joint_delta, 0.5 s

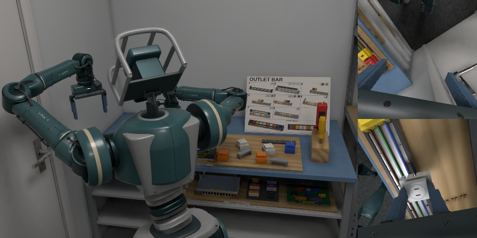R joints 84 59 -80 108 -91 96 10, 437 -277 110, -1 0 -100, 61 -79 0, 37. L joints 128 30 -98 97 -56 98 -113, 404 103 315, 0 0 -100, 0 100 0, 110. Torso joints 387. Base. Camera -1005 458 836, 82 -44 -38, -49 -87 -6

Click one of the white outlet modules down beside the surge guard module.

R512323463394481476484490 L501499501497502502499500 T498 B500500500
